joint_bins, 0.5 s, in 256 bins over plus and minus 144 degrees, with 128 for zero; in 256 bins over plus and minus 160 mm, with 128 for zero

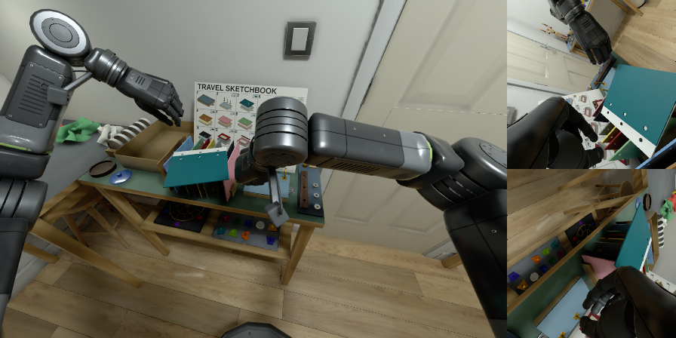R joints 103 18 -75 113 68 -92 -5, 470 2 945, 50 -40 -77, 17 91 -37, 9, tips 15 35 124, 21 58 125, 4 59 125, -12 61 122, -28 63 109. L joints 94 44 -41 76 101 -97 -71, 582 257 1040, 42 -6 -91, 14 99 0, 1, tips 15 -35 125, 16 -58 126, 7 -44 74, -10 -41 66, -22 -39 60. Torso joints 173. Base. Head 4 33. Camera 173 7 1259, 73 6 -68, 7 -100 -1

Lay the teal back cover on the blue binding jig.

131 124 124 129 130 124 118 34 128 122 130 128 132 129 128 130 129 128 128 128 128 128 128 128 128 128 128 128 128 128 3 128 128 128 128 128 128 128 128 128 128 128 128 128 128 128 128 128 128 128 128 128
